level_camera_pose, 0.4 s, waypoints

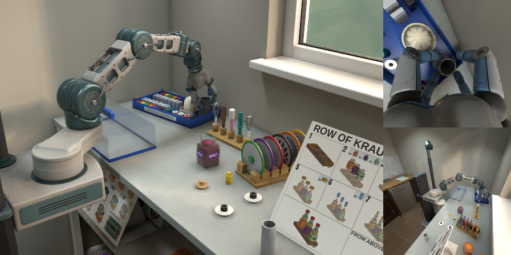R 50 615 1762, 25 91 35, 83 -1 -56, 58, tips 0 -41 158, 41 0 157, 0 36 159, -41 0 157. Base. Camera 701, 0 39 92, 100 1 0
R512654690525591535583499444058t500500500i500500500m500500500r500500500 B500500500

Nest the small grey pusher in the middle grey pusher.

R512652690525591535583499444049t500506500i495500500m500497498r505500500
